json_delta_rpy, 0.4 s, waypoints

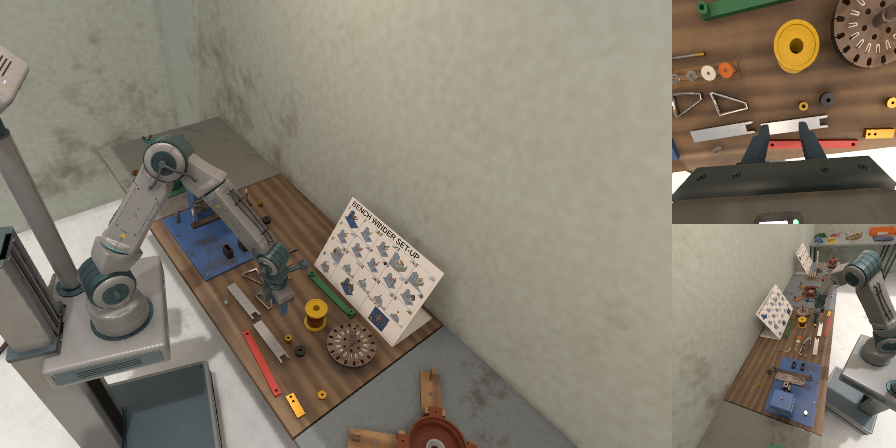R 494 -95 963, 8 3 -100, 28 -96 -1, 40. Base. Camera 311 -853 2033, 30 67 -68, 94 -33 9

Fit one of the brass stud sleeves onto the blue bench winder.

{"arm": {"position": {"x": 19.4, "y": -38.9, "z": -90.0}, "rotation": {"roll": -1.1, "pitch": 4.1, "yaw": -0.9}}}
